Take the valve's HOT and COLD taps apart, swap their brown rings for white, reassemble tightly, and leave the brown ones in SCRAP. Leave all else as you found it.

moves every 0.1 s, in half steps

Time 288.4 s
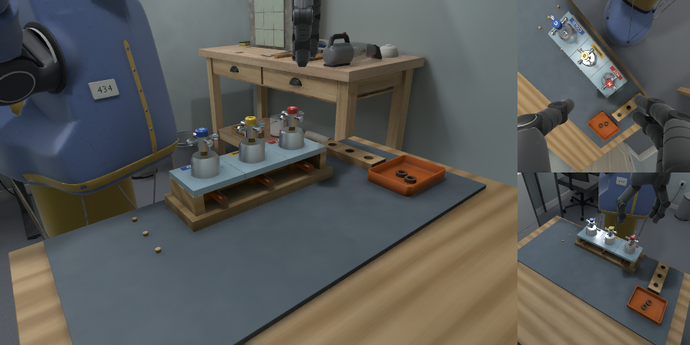C526 R521521417500600500515500599100t500438677i515560678m485560678e421420368

hold
hold
R499496504
hold
hold
hold
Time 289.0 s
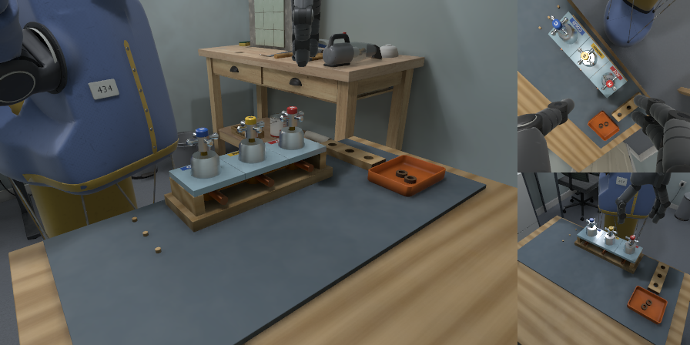C526 R521521417500600500515500599100t500438677i515560678m485560678e421420368

hold
hold
hold
hold
hold
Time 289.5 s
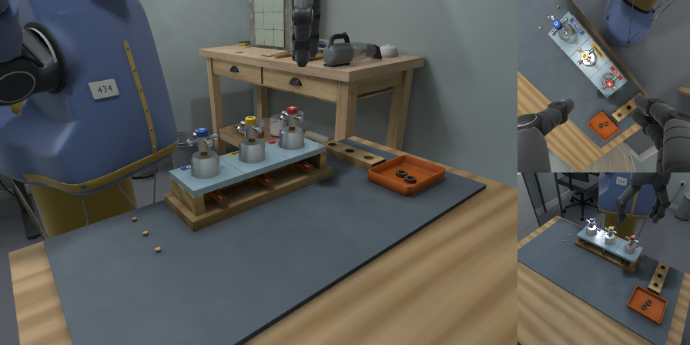C526 R521521417500600500515500599100t500438677i515560678m485560678e421420368

done
